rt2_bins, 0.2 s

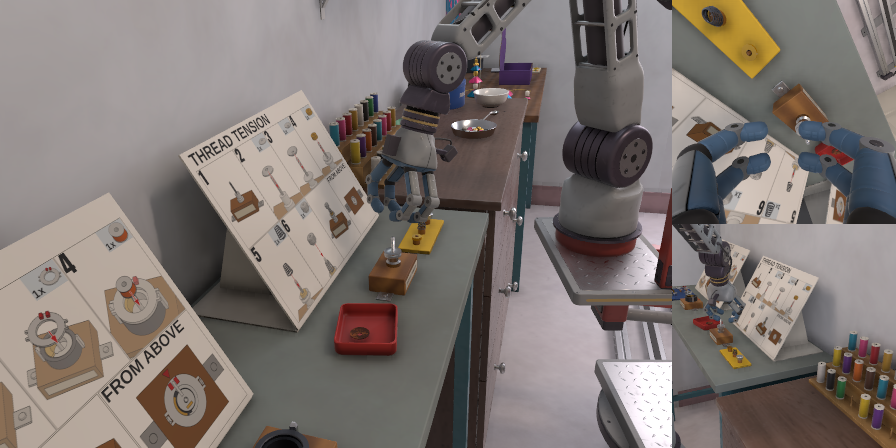R 744 284 95, 27 20 -94, -58 81 0, 29, tips 19 -23 131, 18 22 131, -18 22 131, -18 -22 131. Base. Camera 729 1150 484, 12 -90 -41, -99 -10 -7

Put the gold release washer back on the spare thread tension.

0 119 100 119 127 129 123 196 128 128 128 128 128 128 128 128 128 128 128 128 128 128 128
